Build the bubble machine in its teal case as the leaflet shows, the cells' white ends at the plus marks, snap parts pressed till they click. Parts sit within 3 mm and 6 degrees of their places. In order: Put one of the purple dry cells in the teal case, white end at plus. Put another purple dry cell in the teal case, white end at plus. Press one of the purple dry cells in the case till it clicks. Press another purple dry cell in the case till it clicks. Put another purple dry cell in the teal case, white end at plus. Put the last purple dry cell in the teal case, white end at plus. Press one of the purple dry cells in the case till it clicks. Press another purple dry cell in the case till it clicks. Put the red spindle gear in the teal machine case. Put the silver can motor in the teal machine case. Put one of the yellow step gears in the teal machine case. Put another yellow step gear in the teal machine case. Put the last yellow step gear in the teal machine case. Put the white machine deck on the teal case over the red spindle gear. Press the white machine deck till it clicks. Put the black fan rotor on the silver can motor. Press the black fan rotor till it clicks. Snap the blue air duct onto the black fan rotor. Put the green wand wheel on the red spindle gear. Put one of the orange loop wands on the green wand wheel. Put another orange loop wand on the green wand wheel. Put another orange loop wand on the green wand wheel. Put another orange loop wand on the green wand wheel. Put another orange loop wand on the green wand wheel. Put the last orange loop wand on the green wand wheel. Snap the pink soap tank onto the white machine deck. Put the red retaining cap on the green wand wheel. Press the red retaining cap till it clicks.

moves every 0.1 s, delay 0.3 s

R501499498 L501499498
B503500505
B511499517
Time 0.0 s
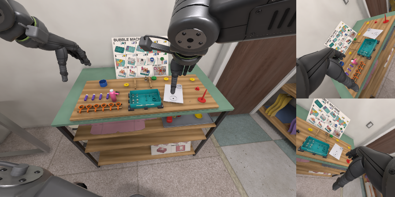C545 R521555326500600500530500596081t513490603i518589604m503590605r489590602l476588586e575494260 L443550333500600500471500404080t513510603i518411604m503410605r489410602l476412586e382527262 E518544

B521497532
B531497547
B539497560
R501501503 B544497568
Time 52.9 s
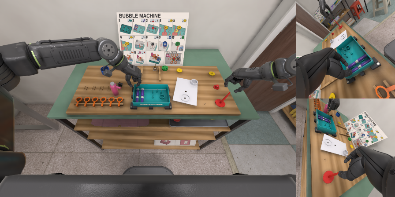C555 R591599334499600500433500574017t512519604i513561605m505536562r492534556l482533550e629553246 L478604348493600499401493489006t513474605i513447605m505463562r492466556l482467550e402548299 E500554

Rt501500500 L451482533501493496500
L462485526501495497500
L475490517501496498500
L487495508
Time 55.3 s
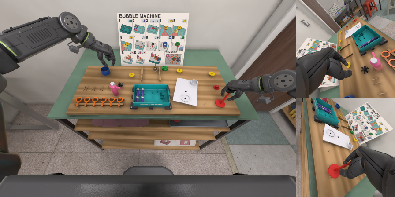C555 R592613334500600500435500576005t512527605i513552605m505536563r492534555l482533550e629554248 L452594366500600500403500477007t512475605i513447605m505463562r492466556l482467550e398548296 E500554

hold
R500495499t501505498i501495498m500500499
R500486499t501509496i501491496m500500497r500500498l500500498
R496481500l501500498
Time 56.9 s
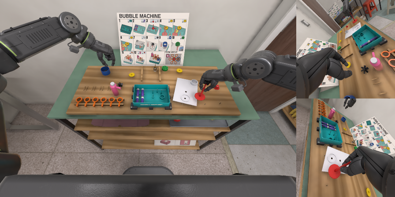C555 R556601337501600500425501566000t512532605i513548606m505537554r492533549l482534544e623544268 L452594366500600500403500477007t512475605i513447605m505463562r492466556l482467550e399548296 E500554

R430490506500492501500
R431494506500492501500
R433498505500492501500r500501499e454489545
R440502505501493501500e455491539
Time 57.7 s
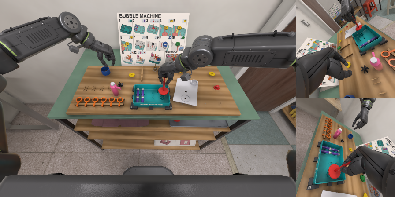C555 R513598341501600499414501552000t512532605i513548606m505538553r492535547l482535543e598534298 L452594366500600500403500477007t512475605i513447605m505463562r492466556l482467550e399548296 E500554

R493514500
R498513499
hold
hold
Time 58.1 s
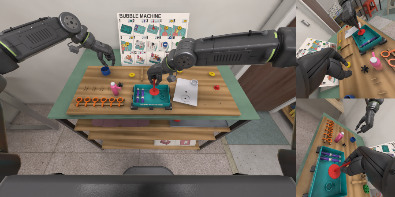C555 R506602342501600500413501549000t512532605i513548606m505538553r492535547l482535543e592536302 L452594366500600500403500477007t512475605i513447605m505463562r492466556l482467550e399548296 E500554

hold
hold
hold
hold
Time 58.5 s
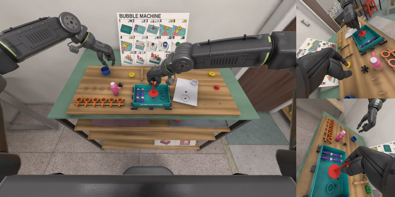C555 R506604341500600500413500549000t512532605i513548606m505538553r492535547l482535543e592537303 L452594366500600500403500477007t512475605i513447605m505463562r492466556l482467550e399548296 E500554

R501500499
R502500499
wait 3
R500499499
hold
hold
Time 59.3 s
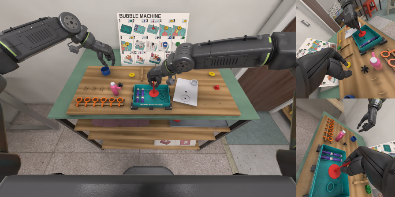C555 R506604342500600500413500549000t512532605i513548606m505538553r492535547l482535543e592537303 L452594366500600500403500477007t512475605i513447605m505463562r492466556l482467550e399548296 E500554

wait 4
R499502499
R498504500
R498505500
R499505500
R500505499
R501505498
R501504498
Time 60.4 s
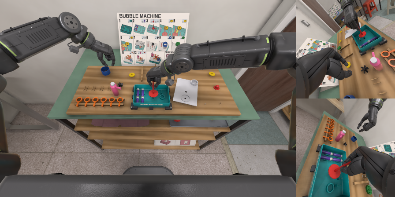C555 R506605342500600500413500549000t512532605i513548606m505538553r492535547l482535543e591538303 L452594366500600500403500477007t512475605i513447605m505463562r492466556l482467550e399548296 E500554

hold
hold
Rt502509497r499501500
R500499499
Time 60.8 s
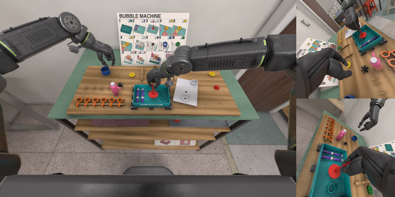C555 R506607342500600500413500549000t512532605i513548606m505538553r492535547l482535543e591539303 L452594366500600500403500477007t512475605i513447605m505463562r492466556l482467550e399548296 E500554

hold
hold
R502504499500500503500
R503508499500500505500
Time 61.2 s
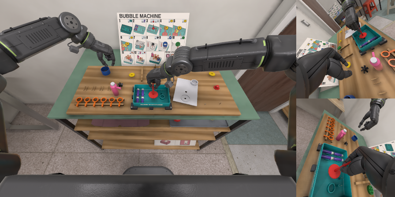C555 R506607342500600500413500549000t513531605i513548606m505538553r491536547l482535543e591539303 L452594366500600500403500477007t512475605i513447605m505463562r492466556l482467550e399548296 E500554

R504511499500500505500
R503510498500500504500
R502507498
hold
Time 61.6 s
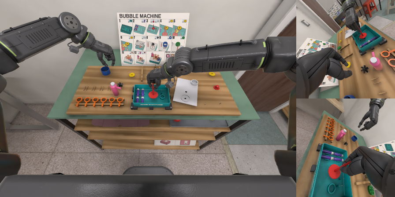C555 R506608342498600500413498549000t513531605i513548606m505538553r491536547l482535543e592540303 L452594366500600500403500477007t512475605i513447605m505463562r492466556l482467550e399548296 E500554

hold
hold
hold
Rt501505499i501495499
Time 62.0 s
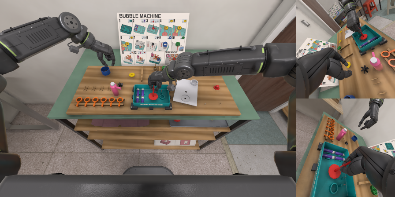C555 R506611342495600500413495549000t513531605i513548606m505538553r491536547l482535543e594543303 L452594366500600500403500477007t512475605i513447605m505463562r492466556l482467550e399548296 E500554

R500500499t500501500i500499500
Rt500499500i500501500
Rt500498500i500501500
Ri500502499
R501498500t500497500i499503500
R501490503500502500500t500496500i499504500m500499503r500500501l500498502
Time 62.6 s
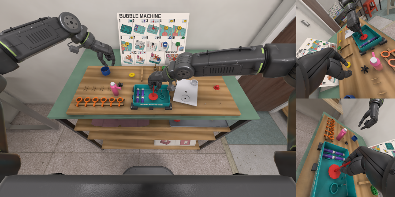C555 R506611342495600500413495549001t513530605i513549606m505538553r491536547l482535543e594543303 L452594366500600500403500477007t512475605i513447605m505463562r492466556l482467550e399548296 E500554

R501480508501505500500r500498505l500499502e498487499
R501470517500511499500m500499506r500499504l501498505
R502466526500516499500m500500504l500500503
R503466535500520498500m500501503r500500502l500500502
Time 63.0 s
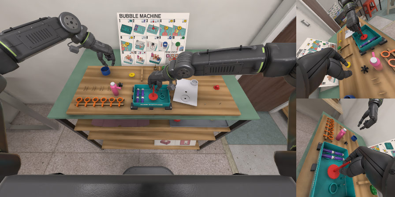C555 R506608343495600500414495551007t513526605i513553606m505537555r491535549l481534544e594541303 L452594366500600500403500477007t512475605i513447605m505463562r492466556l482467550e399548296 E500554

R503470541500521498500m500500502l500500501
R503476546500522498500m500500502r500500502l500500501e478489509
R504482549500522499500m500500502l500500501e474491511
R504488551500522499500m500500502r500500502l501500501
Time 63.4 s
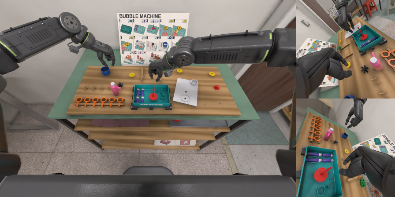C555 R507599352496600500424497565008t513525605i513554606m505537559r491535552l481534547e592537303 L452594366500600500403500477007t512475605i513447605m505463562r492466556l482467550e399548296 E500554

R504493552500522498500l501500501
R504498551500522498500
R504502547500520498500r500499501l500500501
R504505538501516499500
